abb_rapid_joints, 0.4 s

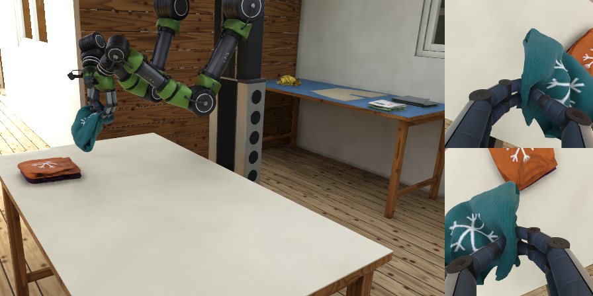R joints -8 15 118 29 -101 146, 528 -106 277, 0 0 -100, -56 -83 0, 4, tips 0 -19 144, 12 2 146, -12 1 146. L joints -16 21 108 33 -101 139, 548 25 277, 0 0 -100, 32 -95 0, 2, tips 0 19 143, 12 0 145, -12 -1 145. Torso joints 711. Base. Camera 1210 1342 609, -65 -70 -30, -74 67 3
T_ROB_R: MoveAbsJ [-8.5,14.6,117.7,28.6,-101.2,146.2], vmax, fine, tool0;
T_ROB_R: g_MoveTo 3.5;
T_ROB_R: Set_thumb [0.0,-19.4,143.8];
T_ROB_R: Set_index [11.5,1.6,145.6];
T_ROB_R: Set_middle [-11.5,0.9,146.0];
T_ROB_L: MoveAbsJ [-15.9,21.0,107.9,32.5,-101.3,139.2], vmax, fine, tool0;
T_ROB_L: g_MoveTo 2.3;
T_ROB_L: Set_thumb [0.0,19.2,143.3];
T_ROB_L: Set_index [11.5,0.3,144.9];
T_ROB_L: Set_middle [-11.5,-0.6,145.3];
Set_torso [711.1];
Set_base [0.0,0.0,0.0];

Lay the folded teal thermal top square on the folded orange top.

T_ROB_R: MoveAbsJ [-8.9,14.7,117.6,28.2,-101.2,146.4], vmax, fine, tool0;
T_ROB_R: g_MoveTo 0.0;
T_ROB_R: Set_thumb [0.0,1.9,134.7];
T_ROB_R: Set_index [11.5,-14.1,137.2];
T_ROB_R: Set_middle [-11.5,-15.6,136.4];
T_ROB_L: MoveAbsJ [-15.5,20.9,108.0,32.8,-101.3,139.0], vmax, fine, tool0;
T_ROB_L: g_MoveTo 0.0;
T_ROB_L: Set_thumb [0.0,-1.0,134.6];
T_ROB_L: Set_index [11.5,14.5,136.4];
T_ROB_L: Set_middle [-11.5,15.2,136.3];
Set_base [-2.0,-66.6,0.1];
